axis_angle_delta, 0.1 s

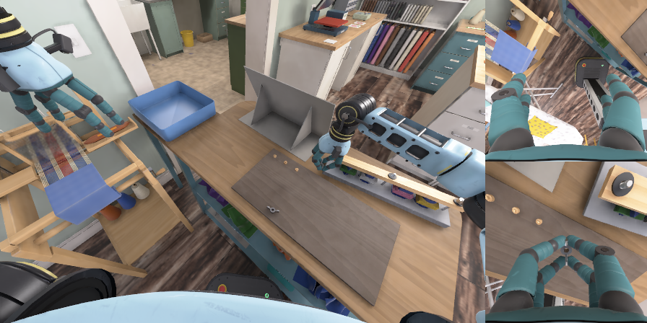R 519 -232 108, 0 0 -100, -15 -99 0, 0, tips 18 -6 130, 19 7 131, -19 7 130, -19 -7 130. L 362 360 363, 0 0 -100, 0 -100 0, 112, tips 19 66 131, 19 -66 131, -19 -66 131, -19 66 131. Base. Camera 128 8 578, 62 7 -78, 11 -99 0

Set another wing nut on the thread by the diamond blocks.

right position: 3.0 -6.0 1.5; rotation: -0.10 0.00 0.99 5.0; thumb: 0.0 2.2 -1.3; index: 0.0 -3.3 -2.5; middle: 0.0 -3.3 -2.4; ring: 0.0 3.2 -2.4
left position: 0.0 0.0 0.0; rotation: 0.88 -0.47 -0.03 0.1
base: 0.0 0.0 0.0
